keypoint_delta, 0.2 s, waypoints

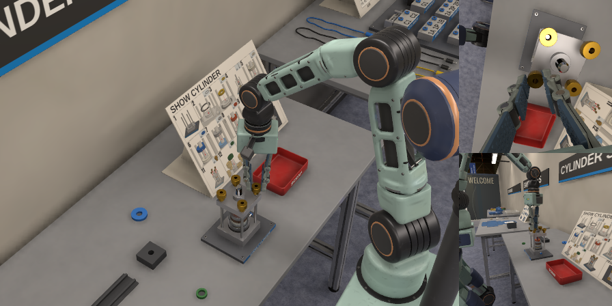R 59 1098 1093, 0 100 -1, -100 0 7, 23. Camera 1289, -1 67 74, 100 1 0

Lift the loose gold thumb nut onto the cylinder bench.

R500498500490500512511499487
